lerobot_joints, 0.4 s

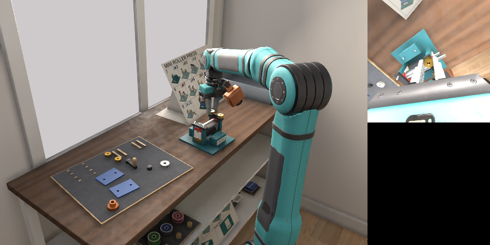R joints 50 -4 109 0 75 167, 412 -422 116, 0 0 -100, -61 -79 0, 22. Camera 32 795 740, 34 -81 -47, -92 -39 2
{"j1.pos": 50.1, "j2.pos": -3.8, "j3.pos": 108.5, "j4.pos": -0.1, "j5.pos": 75.2, "j6.pos": 167.4, "grip.pos": 20}

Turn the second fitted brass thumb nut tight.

{"j1.pos": 50.2, "j2.pos": -3.7, "j3.pos": 108.6, "j4.pos": 0.1, "j5.pos": 75.3, "j6.pos": 167.2, "grip.pos": 34}
